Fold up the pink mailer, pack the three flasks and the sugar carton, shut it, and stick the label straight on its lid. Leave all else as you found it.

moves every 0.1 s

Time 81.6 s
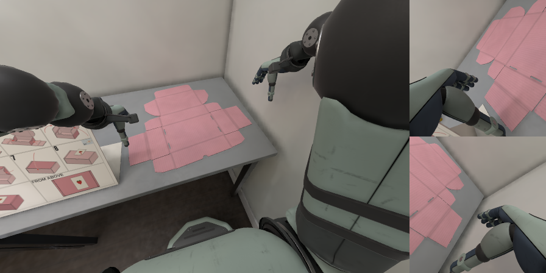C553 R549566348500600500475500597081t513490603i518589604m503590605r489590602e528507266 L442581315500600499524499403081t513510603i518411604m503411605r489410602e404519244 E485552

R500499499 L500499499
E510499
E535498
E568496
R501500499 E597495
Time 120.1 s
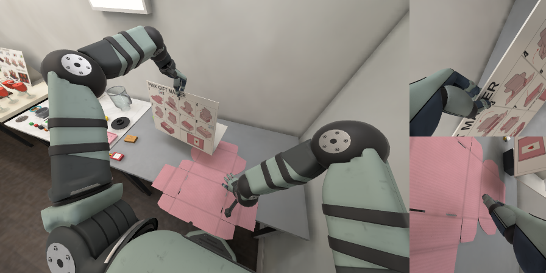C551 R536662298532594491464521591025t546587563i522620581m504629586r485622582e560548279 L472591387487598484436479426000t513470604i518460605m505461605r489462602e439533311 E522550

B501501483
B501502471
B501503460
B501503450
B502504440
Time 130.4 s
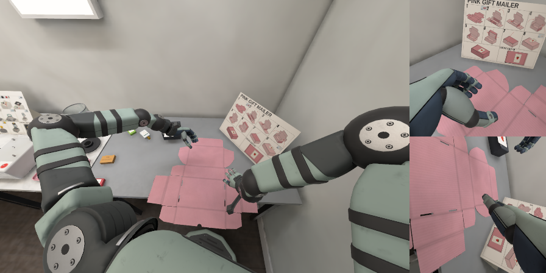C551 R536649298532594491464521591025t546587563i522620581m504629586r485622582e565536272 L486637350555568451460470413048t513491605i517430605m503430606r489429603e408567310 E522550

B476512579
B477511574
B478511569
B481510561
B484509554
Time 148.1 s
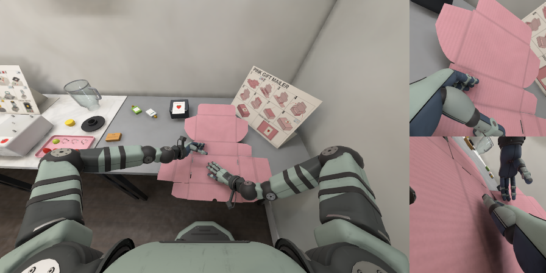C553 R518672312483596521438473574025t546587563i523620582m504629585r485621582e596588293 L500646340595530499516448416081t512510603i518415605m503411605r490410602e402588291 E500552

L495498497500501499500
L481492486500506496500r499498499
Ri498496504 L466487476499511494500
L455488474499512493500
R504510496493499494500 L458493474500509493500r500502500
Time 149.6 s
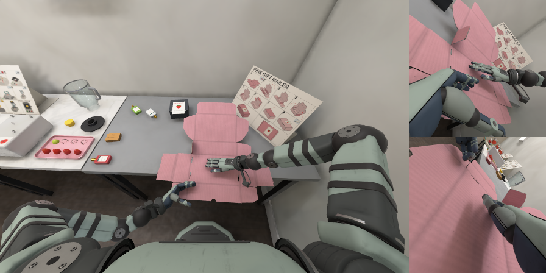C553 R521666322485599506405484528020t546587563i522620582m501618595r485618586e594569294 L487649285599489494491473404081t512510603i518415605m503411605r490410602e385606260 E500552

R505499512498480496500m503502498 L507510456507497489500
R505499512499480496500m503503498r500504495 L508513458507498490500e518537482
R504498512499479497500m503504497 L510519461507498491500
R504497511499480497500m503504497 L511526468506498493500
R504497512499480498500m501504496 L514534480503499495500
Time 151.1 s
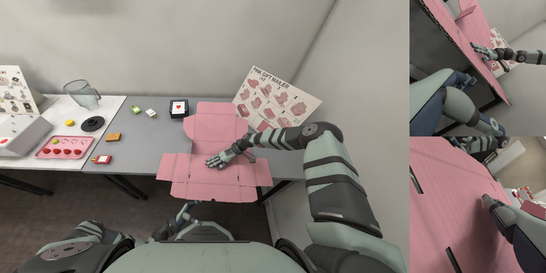C553 R524670333485599497405485472029t546587563i522624577m503633580r485624579e578575303 L497669275596473495491485401081t512510603i518415605m503411605r490410602e407634252 E500552

Ri501496506m500491510r499495505
Ri501495506m500491510r499494505 L499499499
Ri501495506m500491510
Ri501496505m500491510r500495503
R501511497i501495506m501490510r500496502
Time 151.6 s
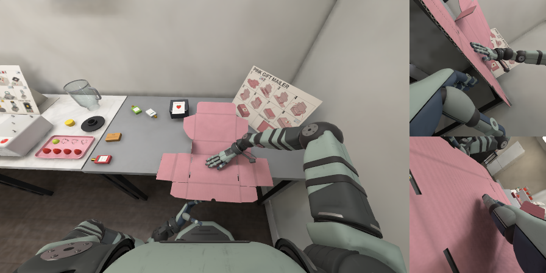C553 R524670333484599497405484472028t546587563i522623579m503632582r485622579e578575303 L496669275596473495491485401081t512510603i518415605m503411605r490410602e407634252 E500552

Rm501490510
Rm501489510r500496503
Rr500496504
hold
Ri501494506r500496505
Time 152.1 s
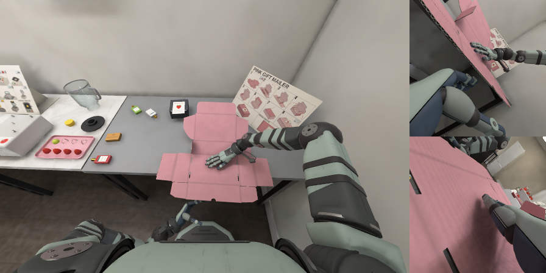C553 R524670332485599497405484472028t546587563i522623579m504632580r485622579e578575303 L497669275596473495491485401081t512510603i518415605m503411605r490410602e407634252 E500552

Ri501494507m501488512r500496506
Ri501493507
Ri501491509m501488513r500496506
Rm501487513r500495506
Rm501487514r500495506
Rr500495506
Ri501491509m500487514r500495507
Rm500486515
hold
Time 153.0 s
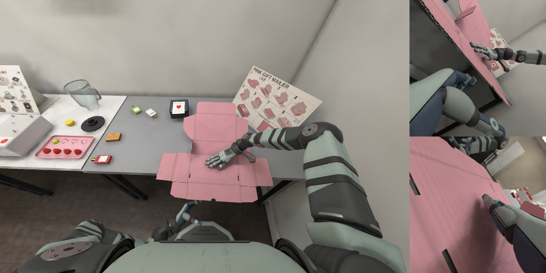C553 R524670333484599497405484472027t546587563i523621580m504631582r485623581e578575303 L497669275596473495491485401081t512510603i518415605m503411605r490410602e407634252 E500552

Rm500485515
Rm500486514r500496505
Rm500485515
Rr500495506
Ri501492509m500484515
Rm500483516r500494506
Ri501490510m500483516r500495505
Ri501491509m500483516
Rm500482516
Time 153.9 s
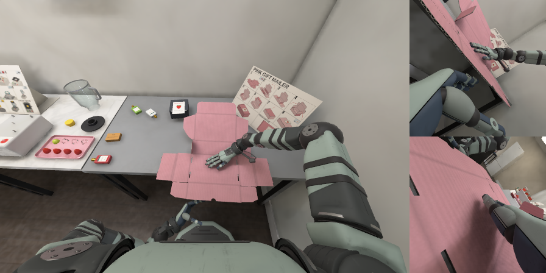C553 R524670333484599497405484472026t546587563i523620582m504630584r485622582e579575303 L497669275596473495491486401081t512510603i518415605m503411605r490410602e407634252 E500552

Rm500482516
Ri500491508 L499496501
Rm500482517 L497483502501499500500
Rm500481517 L496470505501497500500
L499465510503496501500e484484507
Ri500491509m500482516r499496504 L502465517506494503500i502495498
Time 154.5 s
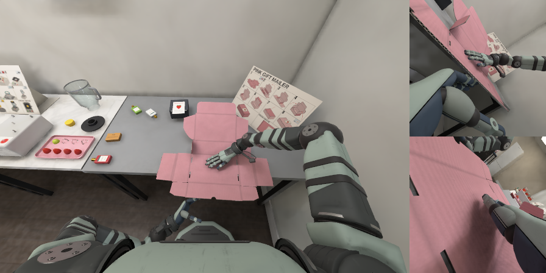C553 R524670333484599497406483472026t546587563i523620582m504630584r485621583e579575303 L496659277597474498494487401081t512510603i514416606m503411605r490410602e402629255 E500552

Ri500492508m500481516 L503468524509493506500i503493498
Rr500496503 L504471530510492510500i505492497
Rm501481517 L504476533510493512500i506491497
Ri501493508m501480517 L505481535510495514500i505492497
Rr500495504 L505496534509497516500i502496499m502495499
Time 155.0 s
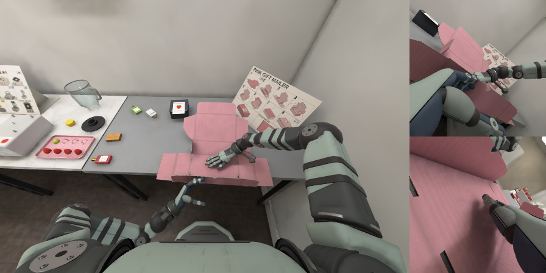C553 R524670333484599497405484472026t546587563i522620582m503630584r485620582e579575303 L498647292599492506506502400081t512510603i519411604m502415606r490412603e398622263 E500552

Ri501493507r500496504 L504507531508498516500i499500500m502494499
L503508520505499510500
Rm501479517r500498503 L501502506501500502500m500499500r499492497
Ri501492507 L498496490497501493500m500501500r498491497
Ri501493506r500497504 L495494477495501487500r498491497e497508484
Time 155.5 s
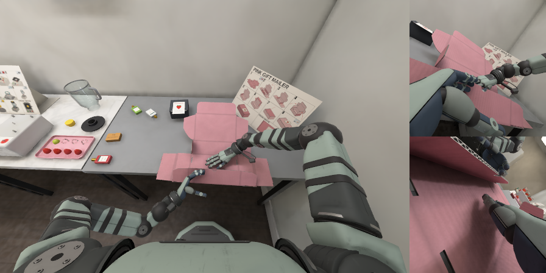C553 R524670333483599497406483472025t546587563i523620582m504630585r485621582e578575303 L499648297600502507507508401081t512510603i518410604m504409605r491412603e398620266 E500552

Rr501496504 L494502469493502484500m500501500r497493498
Rm501479518r501497504 L493512468492503484500t500494501i500502501m500502500r498500499
Ri500493507r500497503 L489517472493505487500t500491501i500506501m500506500r499507500
Rm501478518 L480517479494505490500i500509501m500508500r501512501
Rr500498503 L465511490496502497500t500494500i500510500m500511500r501513501
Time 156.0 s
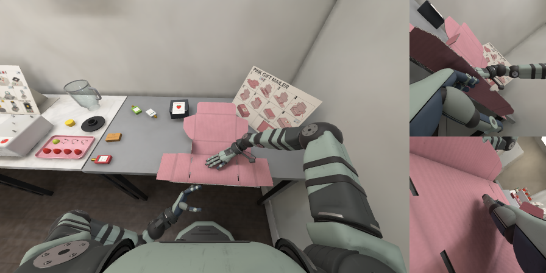C553 R524670333484599497406483472025t546587563i523620582m504630584r485621582e578575303 L493652283597478502501494400074t512503604i518417606m504415605r489415602e398625257 E500552

L454506500498498503500t500495500i500507499m500505500r500507501
Ri500493507r500498503 L455503507499494510500i500501499m500505500r500505500
L460503510499492514500t500497500i500501500m500501500r500502500
Rm500477519r500498502 L464503511499491516500t500499500m500502500e477471488
Rr501494505 L469503511499492515500
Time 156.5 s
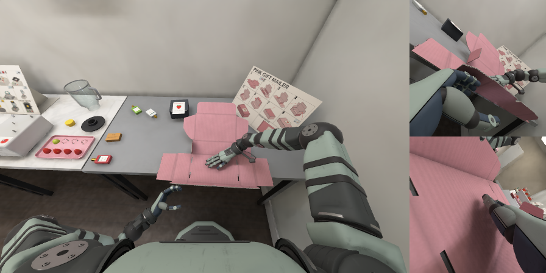C553 R524670333484599497406483472025t546587563i523620582m504630584r485621583e579575303 L473655285599493511510492401063t513498604i518423605m504422605r489423602e385611252 E500552

Rm500476519r500498501 L482502507499495509500
Ri500494507 L495501502
Rr500499500
Ri500495505r500499499
Rr500499499
Ri500497503r500499499
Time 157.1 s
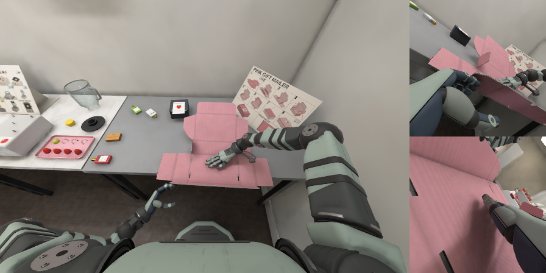C553 R524670333483599497406483472025t546587563i523620583m504629585r485621584e579575303 L466656288599504517517493402062t513498604i518424605m504423605r489423602e383608250 E500552

Ri500495505r500499498 L501500501
L502500501
Ri500495505r500499498
Rm501476519r500498499
Ri500495505r500500499
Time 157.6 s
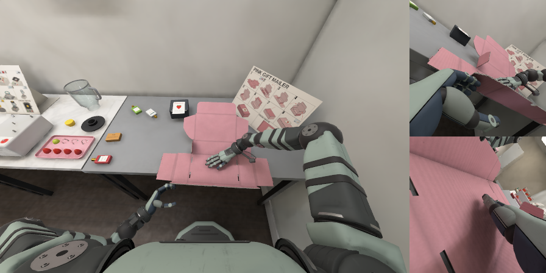C553 R524670333484599497406483472026t546587563i522620582m504630585r485620581e579575303 L467656288599504517517493402062t513498604i518424605m504423605r489423602e383608250 E500552

Rr500499500 Lt500499500i500501500m500501500r500501500
Rm501475520r500501501 L503497510502503501500
Rr500500502 L506492526504508502500
Ri500496505r500501502 L511490534507511502500t500499500i500501500m499502500r500501500
Rm501474520r500500501 L516490532509512502500t500499500m499500500
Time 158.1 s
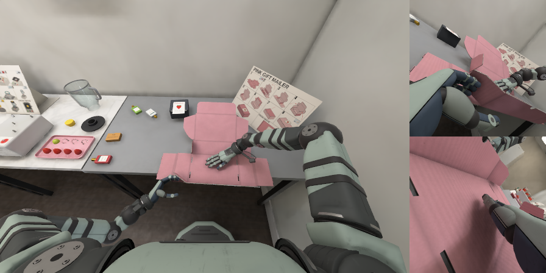C553 R524670333484599497406484472026t546587563i522621581m504630584r485622581e579575303 L470653298600505506506501400059t513497604i517426605m503425605r490424602e383605255 E500552

Rr500500501 L521494524511511502500t500496500i500503500m500504500r500504500
Ri500496505 L524497517512510502500t500494500m500501500
Rm501473521r500499502 L524500510510507502500t501483499i500509500m500505500
L522501505507502501500t502472496i500515499m500508499r500505500
Rr500499501 L519502502505500500500t502471494i500517498m500511499r500507500
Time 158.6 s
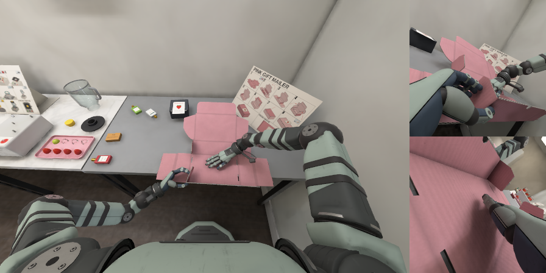C553 R524670332484599497406483472026t546587563i522621582m504630584r485622582e579575303 L482652304600507494493518402032t514479603i517437605m503431605r490430602e389609265 E500552

Ri500495504m501472521 L517502501504500500500t503468488i500521495m500514498r500509500e509512504
Ri501496504 L513501502t502475489m500510498
Ri500495504 L508500501t502478489i500519493m500513497r500505500
Ri501496503 L505499500t501486494i499518493m500511498r500506500
Ri501497502m501472521r500500501 L506499499i499519493r500508500
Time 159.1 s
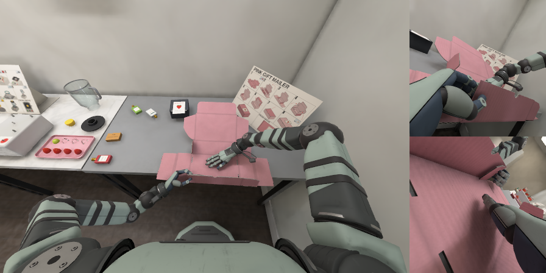C553 R524669333484599497406483472025t546587563i523620583m504629585r485621582e579575303 L485653304600507495494521402000t515461598i517447603m503450602r490440602e392612266 E500552

Ri500497502 L507499499t501484493i499520492m500505499r500510500
Ri500498501 L508500499t502483492i501521492m501505499r500508500
Ri500498500r500500499 L509500499t502482492r500506500
Ri500499499 L510501498t502484493
Ri500500498 Lt502485493i504519492
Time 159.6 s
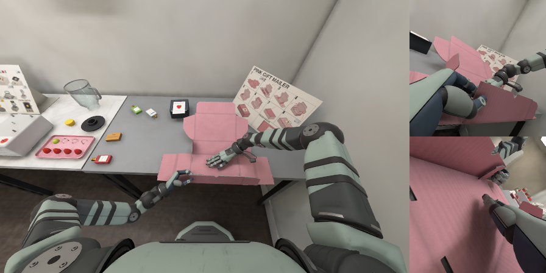C553 R525669333483599497406483472025t546587563i523619582m504629585r485621583e580575303 L487652304600507495494521402000t514461600i513449604m504451603r490450602e392612266 E500552

Ri500500498 L508501497t501489495i504515494m500503498
Ri500502497m500472521 L509501497t499493497i502513495m500502499
Ri500500499 L510499498t497495499i498510497m499500500
Ri500501500 L509500499i499511496
Ri500500502r500501498 L509500498t498490496i500512496m500501500r500501500
